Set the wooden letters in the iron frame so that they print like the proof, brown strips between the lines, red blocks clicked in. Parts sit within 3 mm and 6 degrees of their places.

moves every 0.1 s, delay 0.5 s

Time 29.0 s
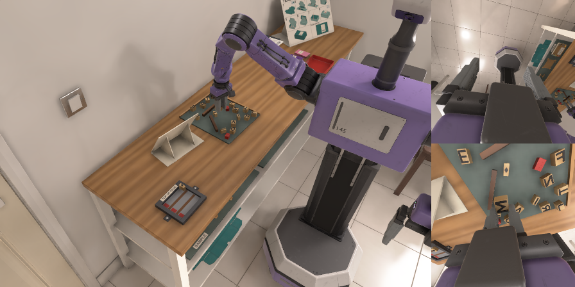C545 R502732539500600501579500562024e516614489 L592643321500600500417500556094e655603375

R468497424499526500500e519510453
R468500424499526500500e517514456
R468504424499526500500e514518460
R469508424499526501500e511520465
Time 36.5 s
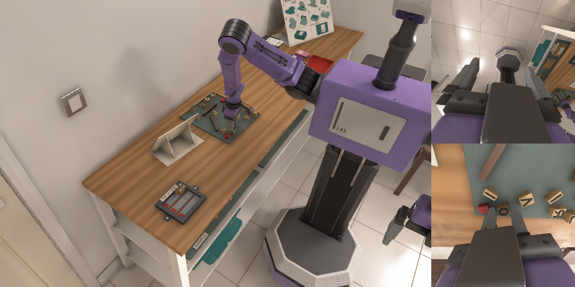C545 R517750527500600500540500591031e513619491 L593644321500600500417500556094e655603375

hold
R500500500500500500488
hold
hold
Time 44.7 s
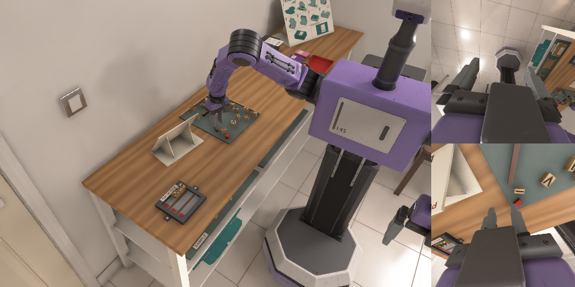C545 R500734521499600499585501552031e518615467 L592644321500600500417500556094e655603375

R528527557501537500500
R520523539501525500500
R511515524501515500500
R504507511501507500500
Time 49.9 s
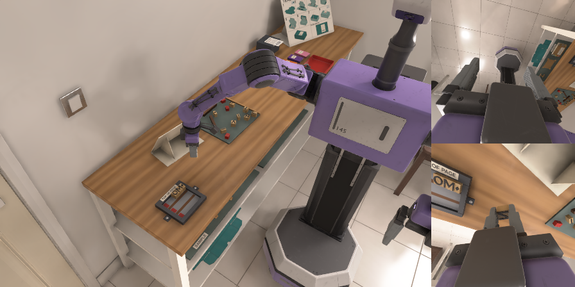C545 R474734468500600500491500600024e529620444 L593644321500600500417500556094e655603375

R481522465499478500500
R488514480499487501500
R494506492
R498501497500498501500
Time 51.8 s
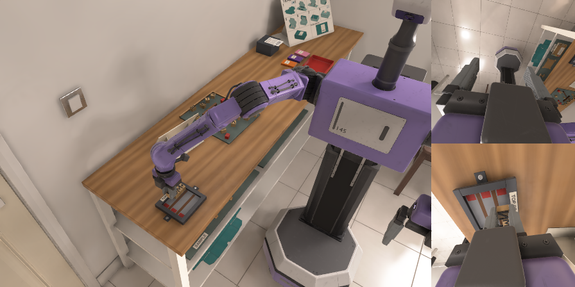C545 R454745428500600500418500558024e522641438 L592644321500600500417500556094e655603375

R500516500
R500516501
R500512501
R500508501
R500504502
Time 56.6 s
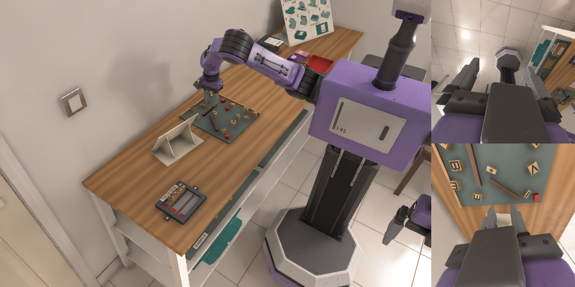C545 R493726543500600499582499443031e513619476 L592644321500600500417500556094e655603375

hold
hold
R500500501500500500500
hold
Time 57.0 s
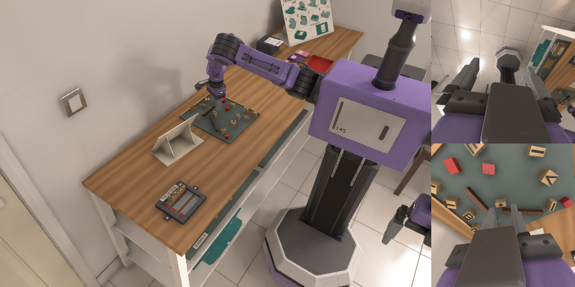C545 R498744557500600499549499413031e506631495 L592643321500600500417500556094e655603375

hold
hold
hold
hold
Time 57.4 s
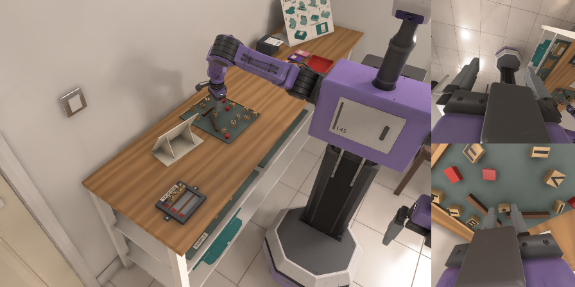C545 R499746558500600500545500411031e506634497 L593644321500600500417500556094e655603375

R500499499
hold
hold
R500500499
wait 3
R501503500
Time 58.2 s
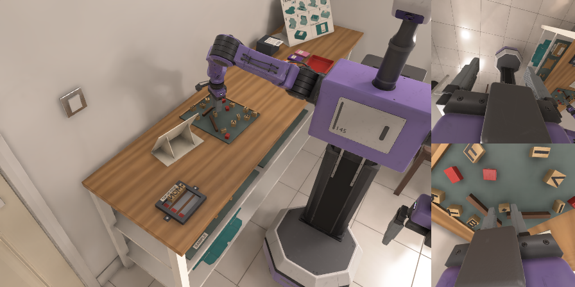C545 R499746558500600500545500411031e506634497 L592643321500600500417500556094e655603375

R501508500
R501514500
R501518500
R501516500
R501511500
R500506500
hold
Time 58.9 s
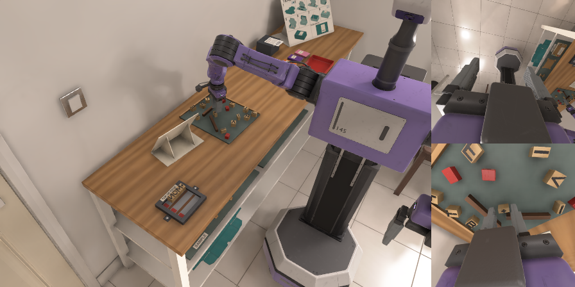C545 R499747558500600500545500411031e506634497 L592644321500600500417500556094e655603375

R500500500
hold
R500500500500501500488
R500500500
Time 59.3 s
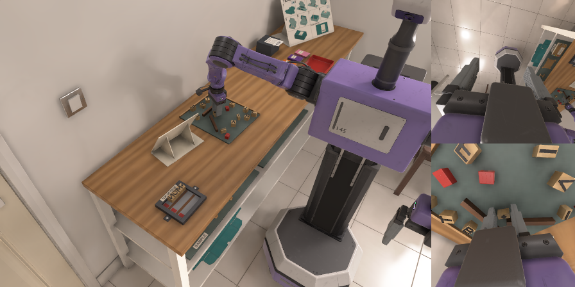C545 R499752558500600500545500411031e505637500 L592643321500600500417500556094e655603375

hold
hold
hold
hold
R500495500
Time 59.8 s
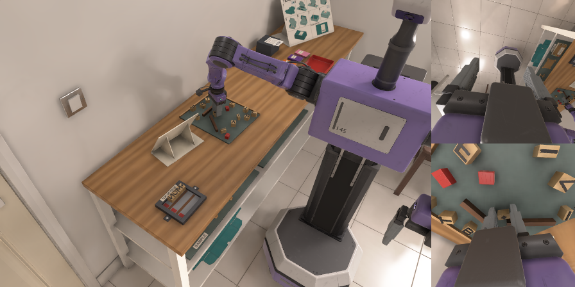C545 R499752558500600500545500411024e505637500 L592643321500600500417500556094e655603375

R500488500e500496492
R500474499500498500500e501489485
R499462496500496500500e503482478
R496455487500488500500e506475471
R492452477500479500500e509472464
R487450463500466500500
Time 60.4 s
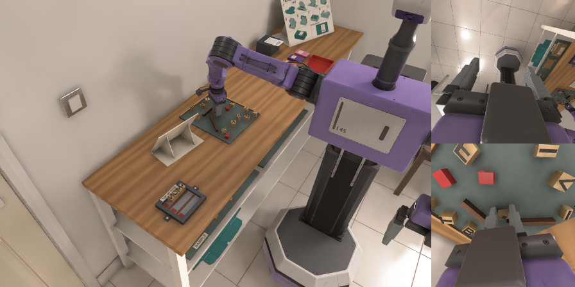C545 R499752558500600500544500410024e505637500 L592643321500600500417500556094e655603375

R483448451500456499500
R480447441500449499500
R478448436499446499500e534468442
R477452432499445500500e538472445
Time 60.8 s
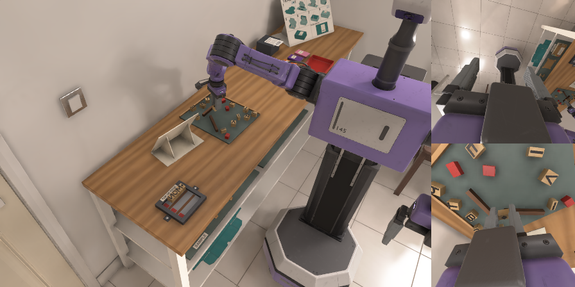C545 R498740556500600500551501414024e506632494 L592643321500600500417500556094e655603375

R476456429499445500500e540476450
R474462426499445499500e540480456
R473469423500444499500e539484462
R472477421500444499500e535489468
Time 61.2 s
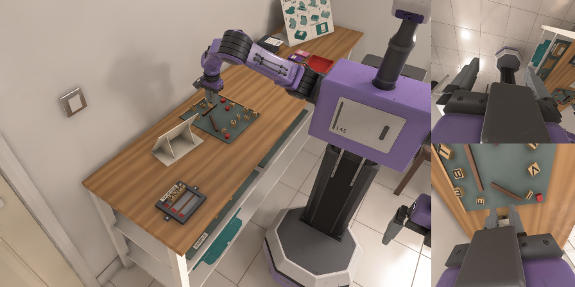C545 R492722540500600501586501449024e512620477 L592643321500600500417500556094e655603375

R472484419500444500500e530493474
R471493418499445500500e522498479
R471501417499445500500e514503482
R470511418499445500500e505509485
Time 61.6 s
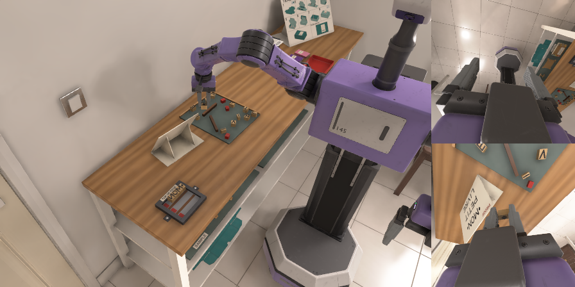C545 R484708516500600500599500510024e525611459 L593643321500600500417500556094e655603375

R471519419499444500500e498514486
R472528421499444500500e491519487
R472534422499444500500e485524488
R474541425499444500500e480530489
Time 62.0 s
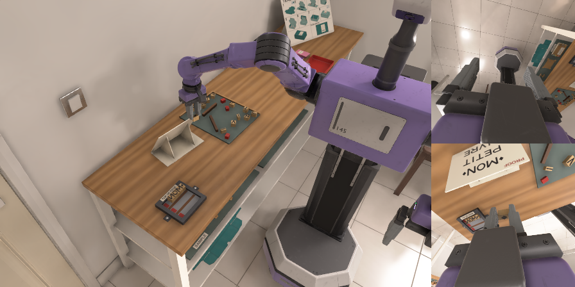C545 R475703490500600501574500568024e536609449 L593644321500600500417500556094e655603375

R475546428499445500500e478535489
R476551432499445500500e475542490
R477555436499446501500e474547491
R480560444498451501500e475553493
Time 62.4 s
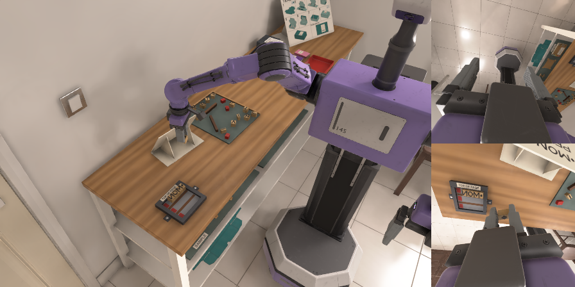C545 R465709463500600501518499598024e537613444 L592643321500600500417500556094e655603375

R483560453498459501500
R489548468498471501500
R493531481499482501500
R496514491
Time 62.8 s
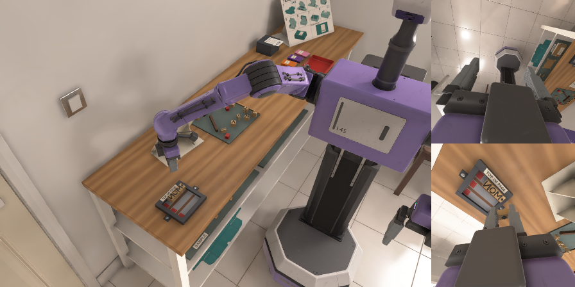C545 R457724440501600501456499590024e530624439 L592643321500600500417500556094e655603375

hold
hold
hold
hold
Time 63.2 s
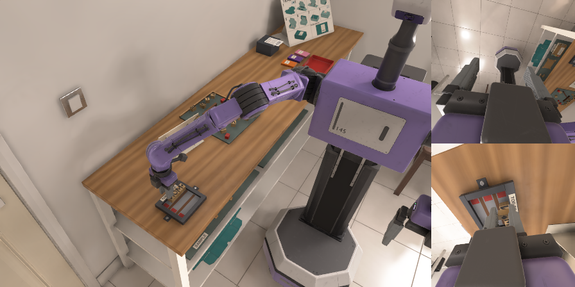C545 R452742425500600501421500562024e522641437 L592644321500600500417500556094e655603375

hold
R500504500500500499500
R501507500
R501512500
R500515500
R500517500
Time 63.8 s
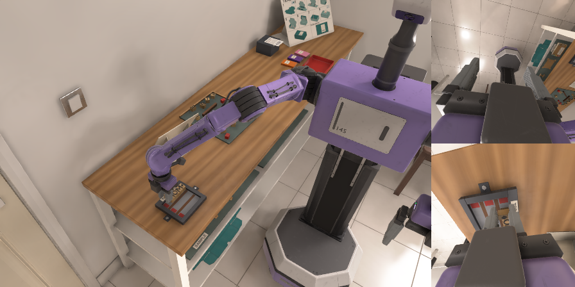C545 R451744424499600500418500558024e521645438 L592644321500600500417500556094e655603375

R500516501
R500512501
R500508501
R500504502
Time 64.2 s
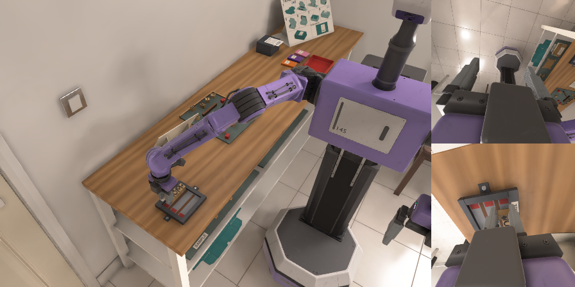C545 R451746424500600500418500558024e520646438 L593643321500600500417500556094e655603375

R500502502
R500502503
hold
hold
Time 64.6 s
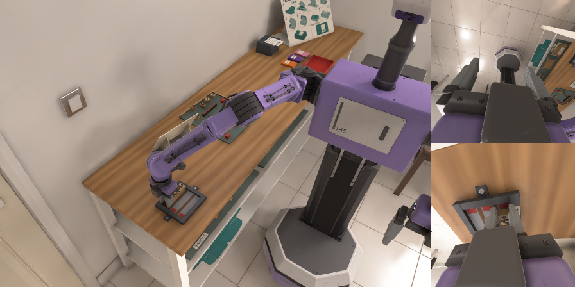C545 R451752424500600500418500558024e519650438 L592644321500600500417500556094e655603375

R500502502
hold
hold
R500502500500500500510
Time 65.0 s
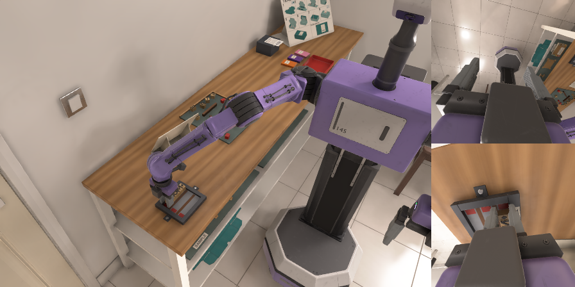C545 R451752424500600500418500558024e519650439 L593644321500600500417500556094e655603375

R501502499500500500503
hold
R500499499
R500494500
R500488500
R501477501
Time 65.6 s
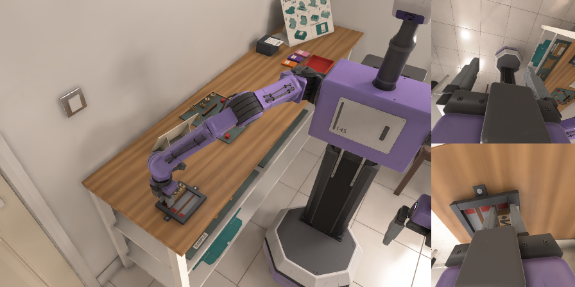C545 R451753425500600500418500558034e519650439 L593644321500600500417500556094e655603375

R502466503500502500500
R503458510500507500500e510467499
R506456520500514500491e513463500
R511455534500523500500e515458503
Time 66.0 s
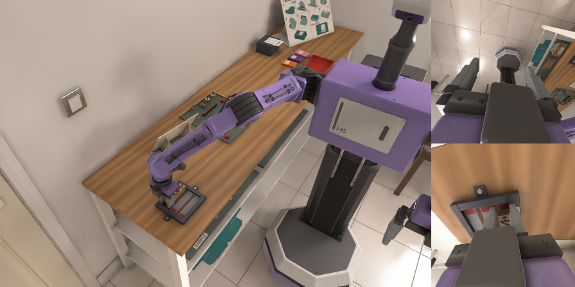C545 R451752425500600500418500558027e519650439 L592644321500600500417500556094e655603375

R514454546500531499500e517455507
R517453556500537499500e518455510
R519453562500540499500e519457512
R521456566500541500500e519460513
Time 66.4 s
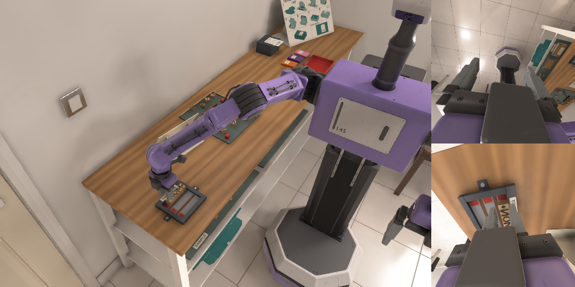C545 R452741426500600500421500561025e521642438 L592644321500600500417500556094e655603375

R522458569501541500500e517465514
R523462571501542499500e515470515
R523466572501542499500e511476516
R523472574500542499500e507480517
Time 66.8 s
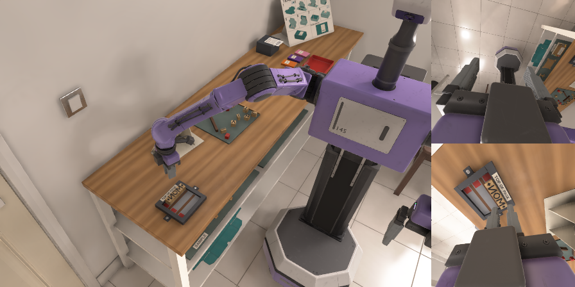C545 R456726441500600499447500585018e527628440 L592644321500600500417500556094e655603375

R523477576500542499500e502484518
R524483578500542499500e497489519
R524489579501541499500e492493520
R525495579501541500500e486497523
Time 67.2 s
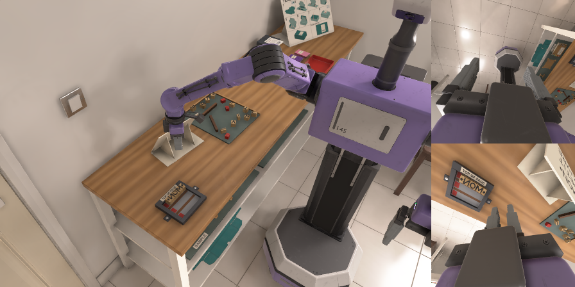C545 R463712464499600500492500600018e533615445 L593644321500600500417500556094e655603375

R525501579501541500500e480500526
R524508579501542500500e475505530
R524514579501542499500e471510535
R523521578501542499500e468514539
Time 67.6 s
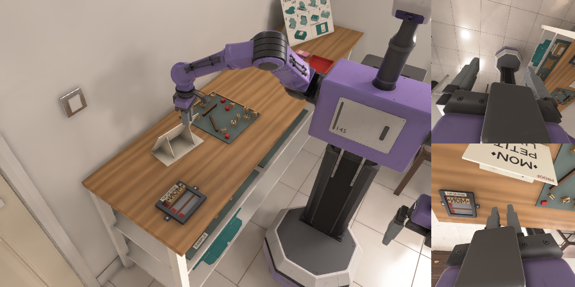C545 R471704489500600499539501592018e534609451 L593644321500600500417500556094e655603375

R523526577501541500500e467518544
R523531575501541500500e468522548
R523535573501542500500e470527552
R521539571501542500500e473531555
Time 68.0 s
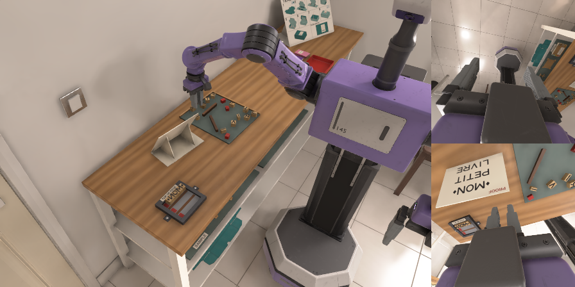C545 R479705515500600499577501564018e529608460 L593644321500600500417500556094e655603375

R521543569501542500500e476535557
R520547566501541500500e481539558
R519550563501540500500e486543557
R517554555501535500500
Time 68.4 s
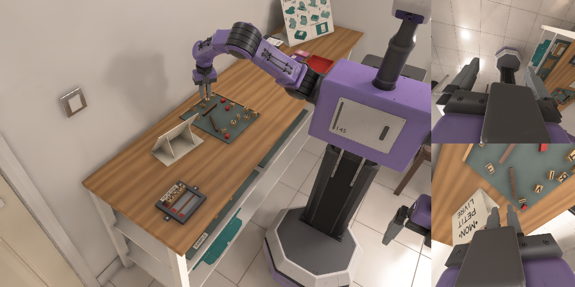C545 R487713540500600499598500521018e518613474 L592644321500600500417500556094e655603375

R514554545501529500500
R509542530501520500500
R505526518502513500500
R502512509
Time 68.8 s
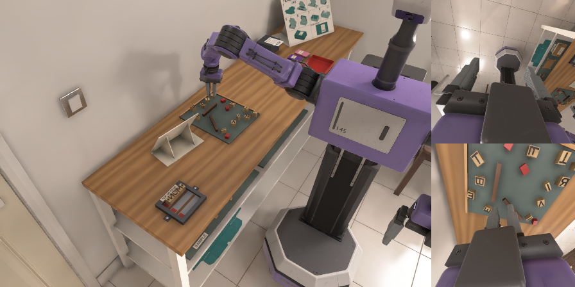C545 R493728562500600499596500473018e510624493 L592644321500600500417500556094e655603375

hold
hold
hold
hold
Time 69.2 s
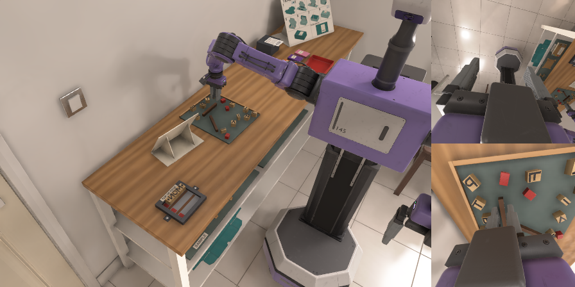C545 R498744576500600499583499444018e508638509 L592643321500600500417500556094e655603375

hold
hold
R500502500
R500506500
R500514500
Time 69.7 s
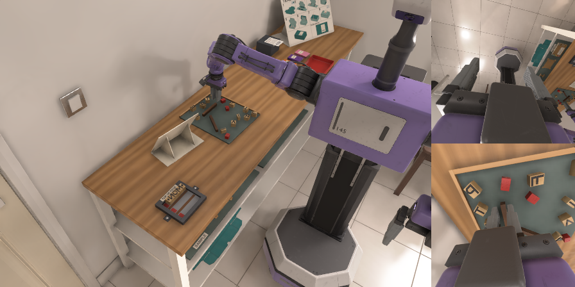C545 R498746578500600500581500441018e508640511 L593644321500600500417500556094e655603375

R500520500
R500518500
R500513500
R500506500500500501500
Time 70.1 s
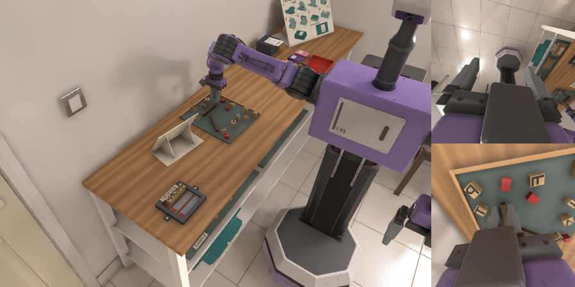C545 R498746578500600500581500441018e508640512 L592644321500600500417500556094e655603375

hold
hold
hold
hold
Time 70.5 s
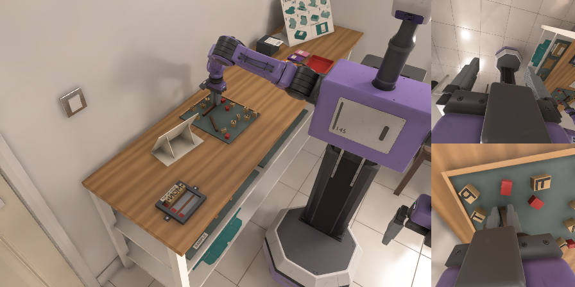C545 R498752578500600500581500442018e508643514 L592643321500600500417500556094e655603375

R500500500500500500489
hold
hold
hold
hold
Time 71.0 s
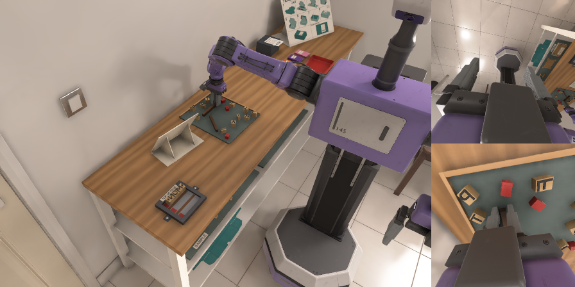C545 R498753578500600500581500441018e508644514 L592644321500600500417500556094e655603375

R500500500500500500496
R500500500500500500504
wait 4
R500495500
R500488500
R500475499500499500500
R500464496500497500500
R497457488500492500500
R494456478500486500500
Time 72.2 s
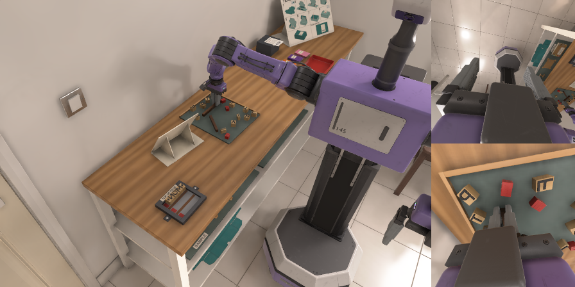C545 R498753578500600500581500442011e508644515 L592643321500600500417500556094e655603375

R490455463499476499500
R486453451499469499500
R484453441499463499500
R482453435500461500500e515462439
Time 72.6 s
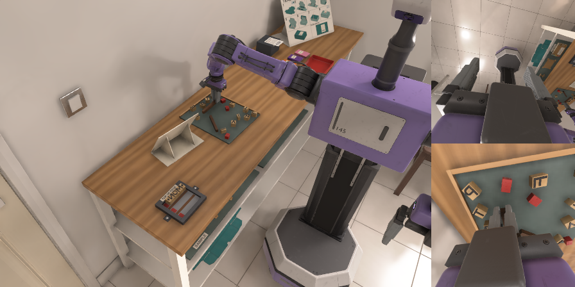C545 R498747578499600500582501442011e508640512 L592643321500600500417500556094e655603375

R482456431500459500500
R481458429500459499500
R480463426499458499500
R479467425499458499500e533478447
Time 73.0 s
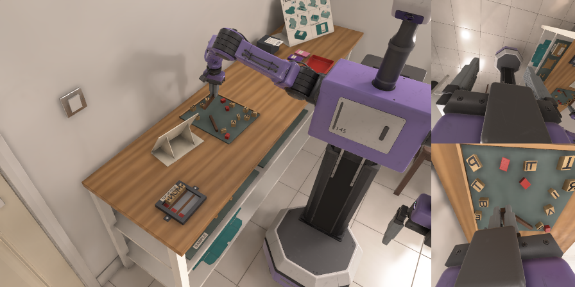C545 R495731567500600500593500463011e508629499 L592643321500600500417500556094e655603375

R479472423499458499500e534483451
R479477422500459499500e533487455
R478483420500459499500e532490461
R478488419499459500500e529493467
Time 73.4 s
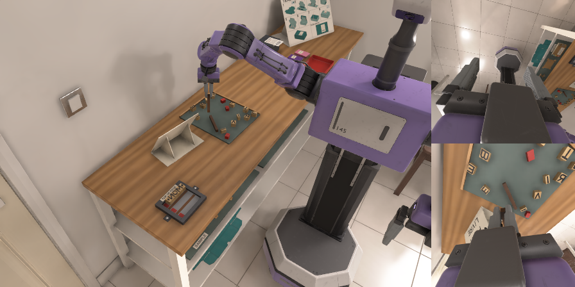C545 R489716545499600501600501508011e515616479 L592644321500600500417500556094e655603375

R477495419499458500500e524498471
R477501419499458500500e519501475
R477508419499459500500e513506478
R477514419499459500500
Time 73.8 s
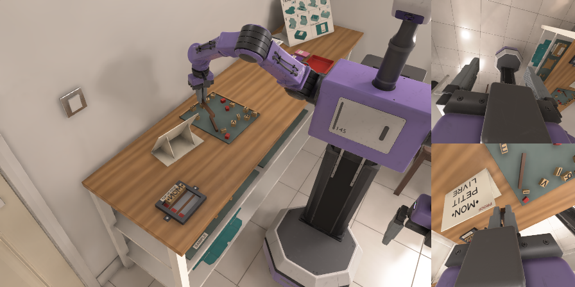C545 R482706520500600501585500553011e526610462 L592643321500600500417500556094e655603375

R477520420499459500500
R478525421500458500500e496518483
R478530423499459500500e491523483
R479535424499459500500e488528483
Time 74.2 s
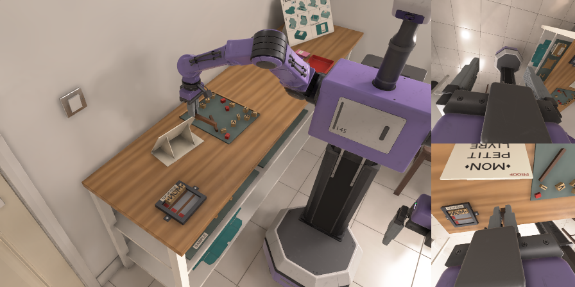C545 R474703494500600501551499586011e535608451 L593643321500600500417500556094e655603375

R479539426499459500500e484533485
R480543428499458500500e482537486
R480547431499459500500e480543488
R481550435499460501500e479548489
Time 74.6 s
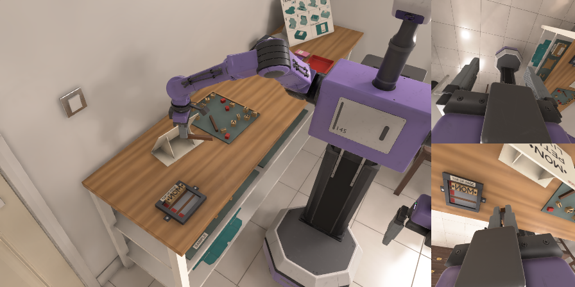C545 R467709467500600501506499600011e536612445 L593644321500600500417500556094e655603375

R484554444499465501500e479552492
R487555453498470501500e481552495
R491543468498479500500
R494527481499487500500
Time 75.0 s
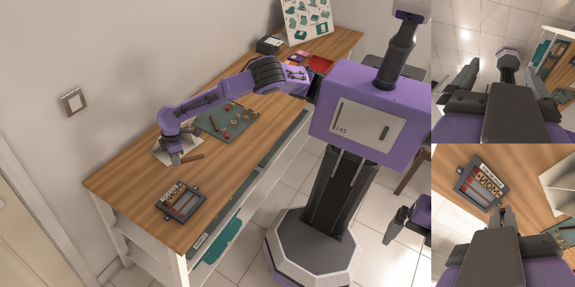C545 R460721443501600501460499591011e531623439 L592644321500600500417500556094e655603375

R497512491499494501500
hold
R500501499
hold
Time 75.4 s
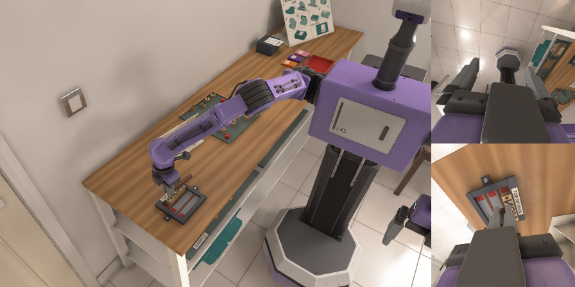C545 R454738423500600501426499567011e525640436 L592644321500600500417500556094e655603375

hold
hold
hold
R500502500499500501500
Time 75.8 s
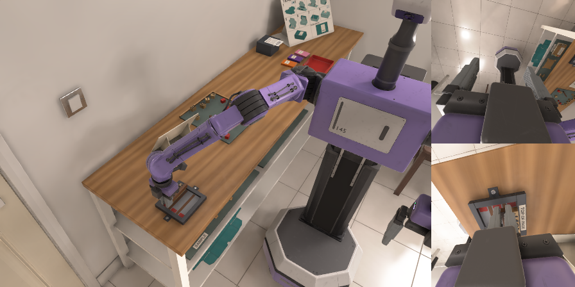C545 R453745418500600500418500558011e523646436 L592643321500600500417500556094e655603375

R500504501497500502500
R500508501496500502500
R500509501495500503500
R500510500496500503500
R501508500
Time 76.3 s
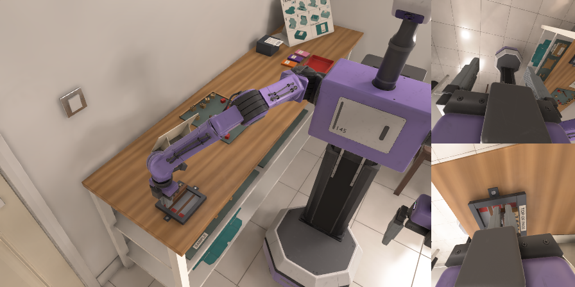C545 R453745418500600500418500558011e522646436 L592644321500600500417500556094e655603375

R501505501
R502503502
hold
R501501502
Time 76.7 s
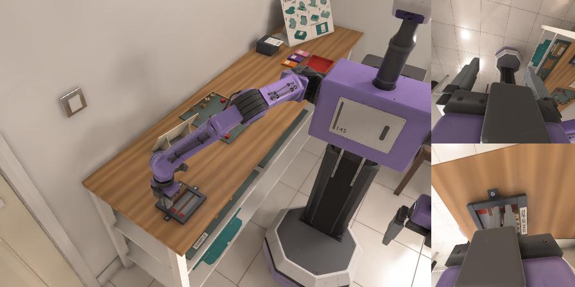C545 R453748419497600496418500558011e522646436 L592644321500600500417500556094e655603375

R501502501
R501503501502500499500
R500505500503500498500
R500506500504500497500
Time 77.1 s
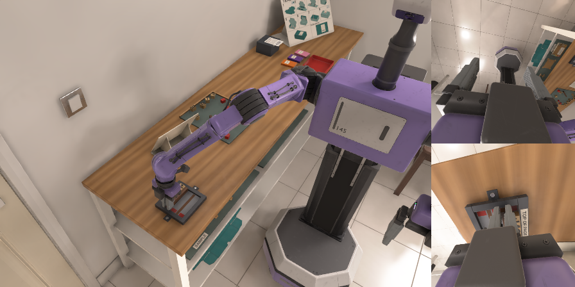C545 R453750419496600494418500558011e522646436 L592644321500600500417500556094e655603375

R499506500504500497500
R499505500504500497500
R499504500
R499502500
